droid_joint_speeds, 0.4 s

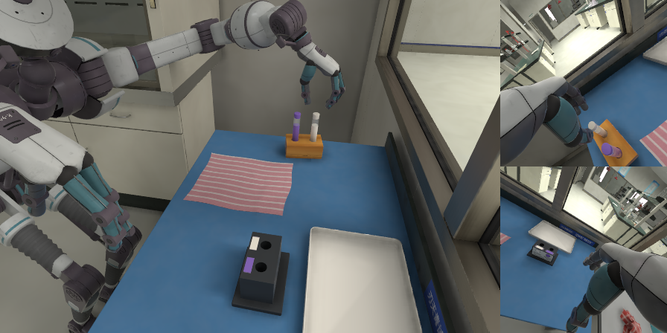R joints 144 75 -70 129 86 -94 53, 582 -313 1107, 0 0 -100, 100 0 0, 119, tips 21 -14 152, 34 130 154, 9 130 155. L joints 138 69 -85 102 74 -76 38, 789 420 1014, 0 1 -100, -100 -7 0, 44, tips 21 -26 153, 34 -90 155, 9 -90 154. Torso joints 268. Base. Camera 913 -522 1411, -29 77 -57, 94 35 0

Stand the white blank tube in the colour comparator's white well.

[0.00, 0.00, 0.00, 0.00, 0.00, 0.00, 0.00, 0.00, 0.000, 0.000, 0.000, 0.000, 0.000, 0.000, 0.000, 0.000, 0.000, -0.04, 0.03, 0.03, -0.16, 0.47, 0.23, -0.91, 0.63, 0.000, 0.000, 0.000, 0.000, 0.000, 0.000, 0.000, 0.000, 0.000, 0.002, 0.000, 0.000, 0.000]
